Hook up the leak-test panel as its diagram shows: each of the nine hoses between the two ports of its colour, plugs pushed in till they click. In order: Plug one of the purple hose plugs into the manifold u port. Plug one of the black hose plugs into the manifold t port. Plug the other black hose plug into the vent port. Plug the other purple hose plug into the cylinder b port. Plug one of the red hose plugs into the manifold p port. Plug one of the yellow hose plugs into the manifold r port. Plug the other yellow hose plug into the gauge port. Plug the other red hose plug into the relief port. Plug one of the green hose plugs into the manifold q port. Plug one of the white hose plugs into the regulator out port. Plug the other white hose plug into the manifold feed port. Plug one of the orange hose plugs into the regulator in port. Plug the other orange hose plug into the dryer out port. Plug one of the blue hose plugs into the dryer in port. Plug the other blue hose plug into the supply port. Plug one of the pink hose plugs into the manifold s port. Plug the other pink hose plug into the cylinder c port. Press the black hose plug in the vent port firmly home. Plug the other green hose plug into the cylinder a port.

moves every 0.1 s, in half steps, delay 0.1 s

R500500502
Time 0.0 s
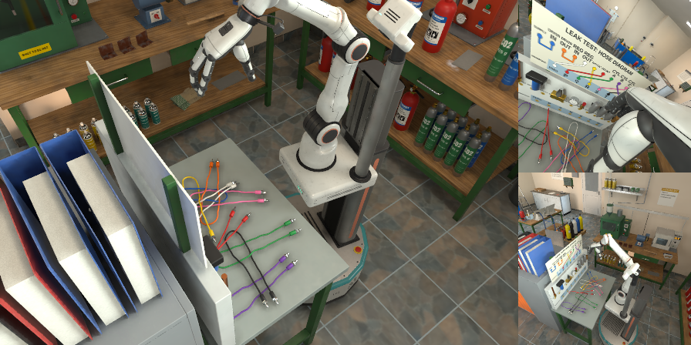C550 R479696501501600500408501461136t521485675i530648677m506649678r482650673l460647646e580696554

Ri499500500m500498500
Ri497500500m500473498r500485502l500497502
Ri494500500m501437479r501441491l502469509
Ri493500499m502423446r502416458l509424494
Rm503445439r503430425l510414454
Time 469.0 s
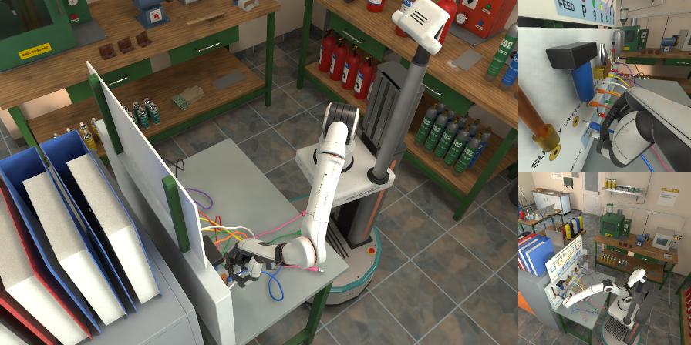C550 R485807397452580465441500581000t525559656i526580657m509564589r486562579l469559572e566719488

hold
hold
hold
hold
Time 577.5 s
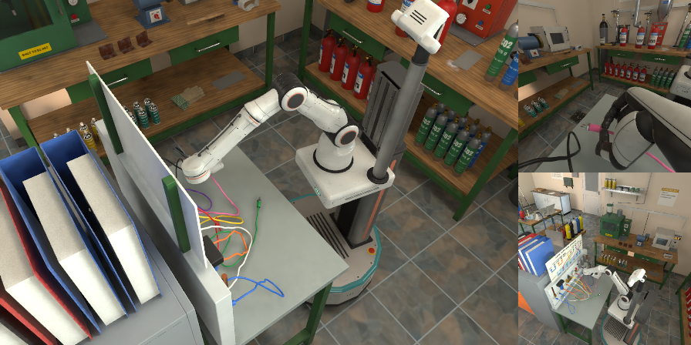C550 R441826537456583535562501578000t525556655i527576657m509564589r486561579l469560572e528719521

R503452506502466502500t502514493i503487492
R499454504500466500500t502515492i503486491
R494454501500466500500i501485491
R490456501502466502500
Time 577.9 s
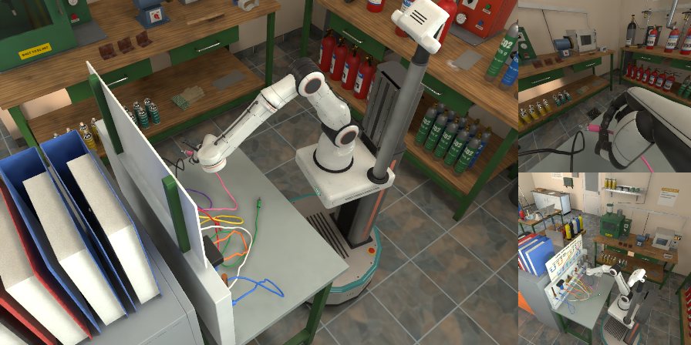C550 R441816537447582521539501592000t526556655i529576657m509564589r486561579l469560572e541709526

R486456498502464502500t501516491
R484456496500464502500
R481460491500464502500
R477464491502464502500
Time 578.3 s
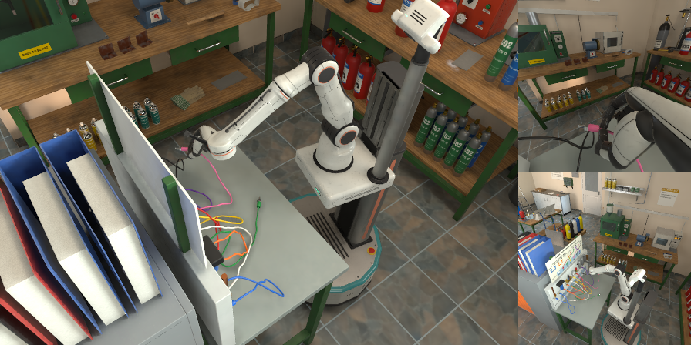C550 R437807535442581506512501599000t527556655i530575657m509564589r486561579l469560572e552702532

R472472486502466502500
R468480484500466502500
R464490481500464502500
R464496481500464502500
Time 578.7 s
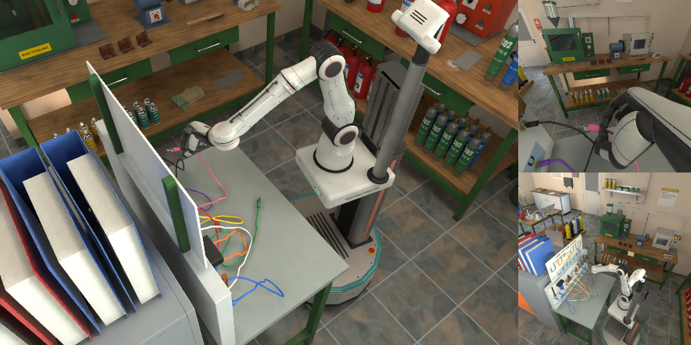C550 R430803530442581491485500599000t527556655i530575657m509564589r486561579l469560572e558700536

R465500477500464502500
R465504477499464504500
R461506477499464504500
R459508474500470502500
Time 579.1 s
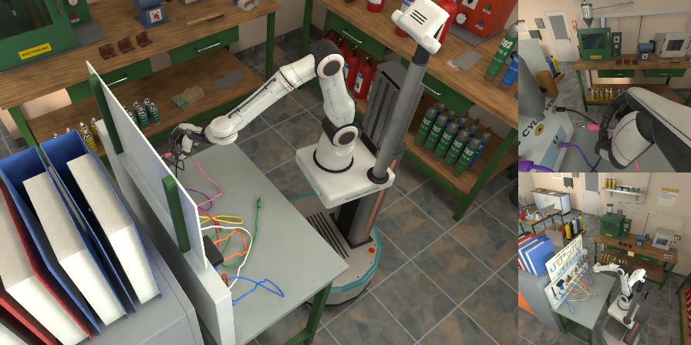C550 R421803524446581475458500591000t527556655i530575657m509564589r486561579l469560572e558699538

R456506470498480502500
R452508467498488502500
R456506470
R459504471
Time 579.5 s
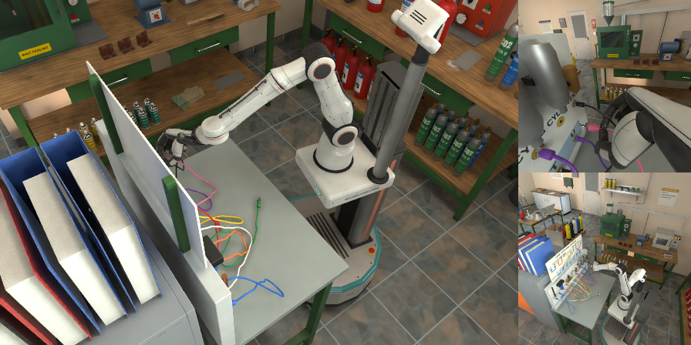C550 R411806517450580467446500584000t527556655i530575657m509564589r486561579l469560572e551702537

R463504473
R470504480t499515492i499487492
R483500490t499516491i499485491
Rt500516491
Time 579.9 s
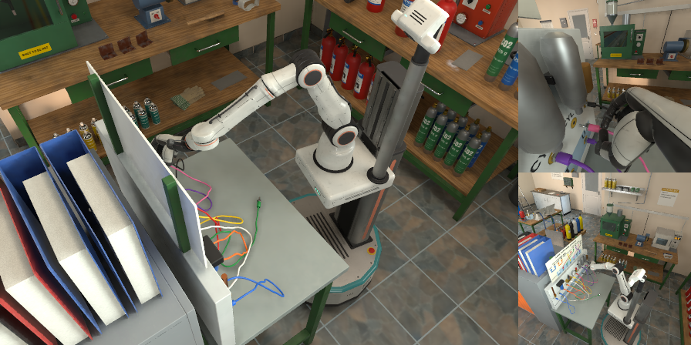C550 R404807511450580468446500584000t526556655i528575657m509564589r486561579l469560572e543706534

R502498500t501514492i501487492
Rt499510495i498491495m500501499
Rt498508496i497493496
Ri500493496
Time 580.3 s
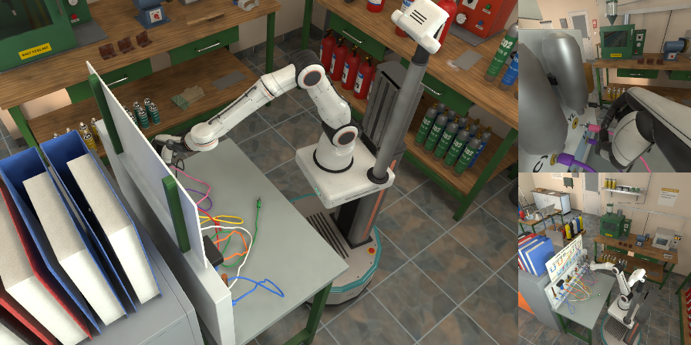C550 R403807511449580467446500584000t525556656i527575657m509564589r486561579l469560572e543706533

hold
Rm500499501
hold
R500498500
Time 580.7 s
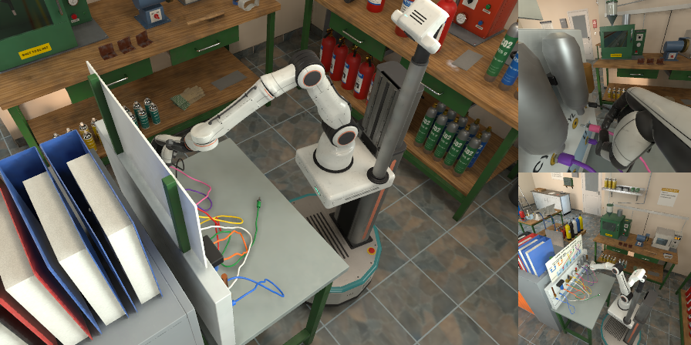C550 R403807511449580467446500584000t525555656i527576657m509564589r486561579l469560572e543706533

R491496495
R485494492
R489494492
R494496497
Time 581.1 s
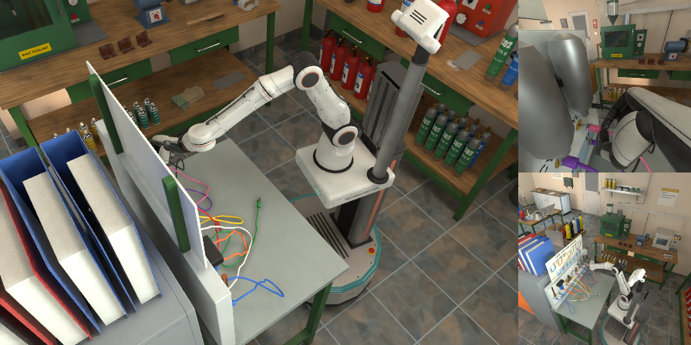C550 R401806510450580467446500584000t525555656i527576657m509564589r486561579l469560572e541707533

R494496497
R496498497
hold
hold
